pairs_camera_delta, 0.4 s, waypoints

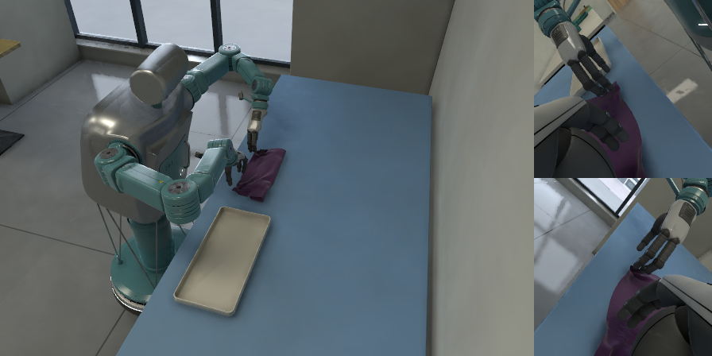R -113 -8 1541, 0 75 66, 43 -59 68, 63, tips 15 8 124, 21 86 126, 4 86 125. L -51 -137 1689, 0 76 65, 16 -65 75, 62, tips 15 -9 125, 21 -86 126, 4 -86 125. Base. Camera 1060, 0 -76 -66

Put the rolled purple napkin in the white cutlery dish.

R: position x=+18 y=-7 z=-20 rotation rx=+0.0 ry=+16.5 rz=+14.4 grip=+21 thumb thumb_x=+0 thumb_y=-10 thumb_z=+0 index index_x=+0 index_y=+10 index_z=+0 middle middle_x=+0 middle_y=+9 middle_z=+0 | L: position x=+20 y=-14 z=-12 rotation rx=+0.1 ry=-16.5 rz=-13.9 grip=+22 thumb thumb_x=+0 thumb_y=+12 thumb_z=+0 index index_x=+0 index_y=-10 index_z=+0 middle middle_x=+0 middle_y=-11 middle_z=+0 | base forward=+0 left=+0 turn_left=+0.0
